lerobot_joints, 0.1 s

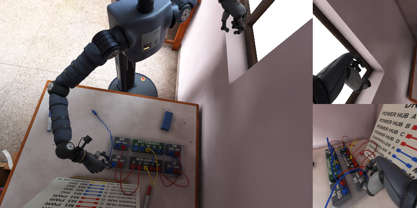R joints -13 57 28 88 96 -65 -8, 460 -505 133, 10 54 -83, 99 -8 6, 3, tips 18 34 106, 19 58 107, 7 45 62, -10 43 55, -22 42 50. L joints 13 124 44 136 93 -66 72, 387 212 537, 50 0 -87, -87 0 -50, 12, tips 17 -28 106, 17 -66 108, 6 -43 74, -10 -40 66, -21 -39 60. Torso joints 721. Base. Camera 552 -450 1044, -19 34 -92, 62 77 16
{"right_j1.pos": -13.5, "right_j2.pos": 57.3, "right_j3.pos": 28.4, "right_j4.pos": 87.6, "right_j5.pos": 96.2, "right_j6.pos": -65.0, "right_j7.pos": -8.0, "right_grip.pos": 3, "right_thumb_x.pos": 17.7, "right_thumb_y.pos": 34.3, "right_thumb_z.pos": 106.1, "right_index_x.pos": 18.6, "right_index_y.pos": 58.5, "right_index_z.pos": 107.4, "right_middle_x.pos": 6.6, "right_middle_y.pos": 45.2, "right_middle_z.pos": 62.2, "right_ring_x.pos": -9.9, "right_ring_y.pos": 43.1, "right_ring_z.pos": 55.2, "right_little_x.pos": -22.0, "right_little_y.pos": 42.3, "right_little_z.pos": 50.3, "left_j1.pos": 12.6, "left_j2.pos": 124.1, "left_j3.pos": 43.9, "left_j4.pos": 136.5, "left_j5.pos": 92.8, "left_j6.pos": -65.8, "left_j7.pos": 72.1, "left_grip.pos": 13, "left_thumb_x.pos": 17.1, "left_thumb_y.pos": -27.8, "left_thumb_z.pos": 106.0, "left_index_x.pos": 17.3, "left_index_y.pos": -66.3, "left_index_z.pos": 108.1, "left_middle_x.pos": 6.1, "left_middle_y.pos": -43.4, "left_middle_z.pos": 74.5, "left_ring_x.pos": -10.0, "left_ring_y.pos": -40.3, "left_ring_z.pos": 66.2, "left_little_x.pos": -21.5, "left_little_y.pos": -39.2, "left_little_z.pos": 59.6, "t1.pos": 720.6, "forward.pos": 0.0, "left.pos": 0.0, "turn_left.pos": 0.0}

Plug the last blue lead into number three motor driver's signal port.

{"right_j1.pos": -12.5, "right_j2.pos": 54.3, "right_j3.pos": 25.8, "right_j4.pos": 87.9, "right_j5.pos": 91.4, "right_j6.pos": -57.2, "right_j7.pos": 4.5, "right_grip.pos": 1, "right_thumb_x.pos": 19.1, "right_thumb_y.pos": 51.0, "right_thumb_z.pos": 97.0, "right_index_x.pos": 21.4, "right_index_y.pos": 42.3, "right_index_z.pos": 97.2, "right_middle_x.pos": 6.6, "right_middle_y.pos": 44.5, "right_middle_z.pos": 62.9, "right_ring_x.pos": -10.0, "right_ring_y.pos": 43.2, "right_ring_z.pos": 54.9, "right_little_x.pos": -21.3, "right_little_y.pos": 41.4, "right_little_z.pos": 50.8, "left_j1.pos": 12.7, "left_j2.pos": 124.1, "left_j3.pos": 43.9, "left_j4.pos": 136.5, "left_j5.pos": 92.8, "left_j6.pos": -65.9, "left_j7.pos": 72.1, "left_grip.pos": 13, "left_thumb_x.pos": 17.1, "left_thumb_y.pos": -27.7, "left_thumb_z.pos": 106.1, "left_index_x.pos": 17.0, "left_index_y.pos": -66.3, "left_index_z.pos": 108.1, "left_middle_x.pos": 6.0, "left_middle_y.pos": -43.1, "left_middle_z.pos": 74.4, "left_ring_x.pos": -10.1, "left_ring_y.pos": -40.2, "left_ring_z.pos": 66.6, "left_little_x.pos": -21.0, "left_little_y.pos": -39.0, "left_little_z.pos": 60.3, "t1.pos": 720.5, "forward.pos": -0.1, "left.pos": -0.1, "turn_left.pos": 0.0}
